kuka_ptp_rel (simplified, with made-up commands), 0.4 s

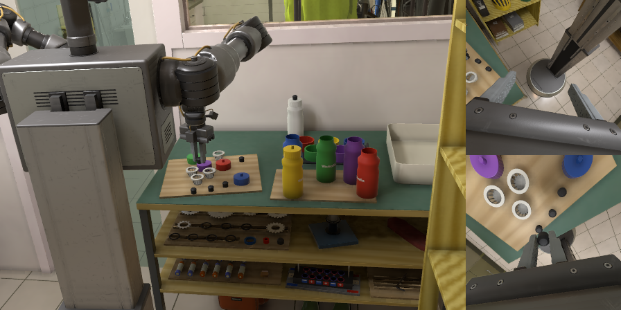R joints 98 21 -123 116 -59 -6 25, 437 -171 136, 0 1 -100, -41 -91 -1, 20. L joints 113 27 -125 125 -28 31 -127, 326 81 288, -49 -42 -77, -65 76 0, 95. Torso joints 926. Base. Camera -1056 -476 830, 90 11 -41, 9 -99 -7

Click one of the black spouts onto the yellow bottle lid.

R: PTP_REL {A1 6.40, A2 15.12, A3 -0.93, A4 7.12, A5 -3.21, A6 1.94, A7 -40.93}
R: GRIP(0.0)
L: PTP_REL {A1 -0.07, A2 -0.18, A3 0.06, A4 -0.05, A5 0.02, A6 -0.09, A7 0.13}
